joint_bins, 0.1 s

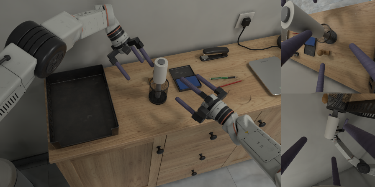R joints 95 36 48 73 70 -61 -3, 766 -73 187, 34 94 1, -47 18 -87, 116. L joints 106 -4 -21 46 -144 93 5, 796 136 146, 0 -65 -76, -87 38 -32, 116. Torso joints 749. Camera 169 -197 884, 54 29 -79, 48 -87 2

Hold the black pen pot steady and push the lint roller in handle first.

done
